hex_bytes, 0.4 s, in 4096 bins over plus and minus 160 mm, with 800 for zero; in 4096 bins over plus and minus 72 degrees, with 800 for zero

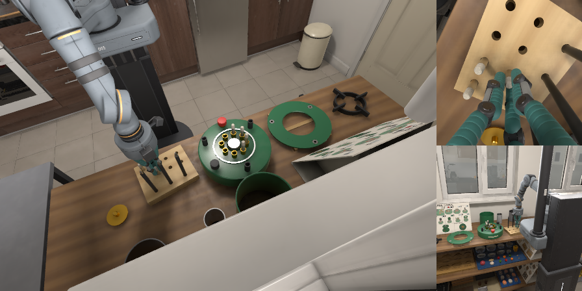R -269 625 354, 0 100 0, 98 0 19, 12. Base. Camera 687, -7 82 57, 100 9 0

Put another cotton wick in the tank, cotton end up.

8018007DA800800800EFE800800800
